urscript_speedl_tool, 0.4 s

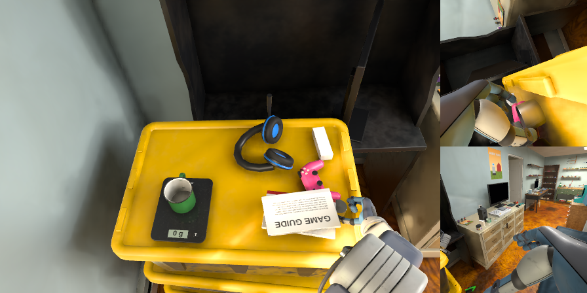R 223 559 -252, -7 65 76, 99 -3 11, 81, tips 13 -10 103, 18 89 104, 3 90 105, -11 90 102. L 256 904 425, -62 61 49, -62 0 -79, 35, tips 13 -7 104, 13 -72 105, 5 -37 62, -8 -34 56. Camera 1963, -9 79 60, 99 12 0

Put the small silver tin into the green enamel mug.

speedl(in_tool([0.000, 0.000, 0.000, 0.00, 0.00, 0.00]), a=5) # right
rq_move(0) # right
set_thumb([0.000, 0.000, 0.000]) # right
set_index([0.000, 0.000, 0.000]) # right
set_middle([0.000, 0.000, 0.000]) # right
set_ring([0.000, 0.000, 0.000]) # right
speedl(in_tool([0.001, 0.000, 0.041, 0.00, 0.00, 0.00]), a=5) # left
rq_move(146) # left
set_thumb([0.000, 0.000, 0.000]) # left
set_index([0.000, 0.000, 0.000]) # left
set_middle([0.000, 0.000, 0.000]) # left
set_ring([0.000, 0.000, 0.000]) # left
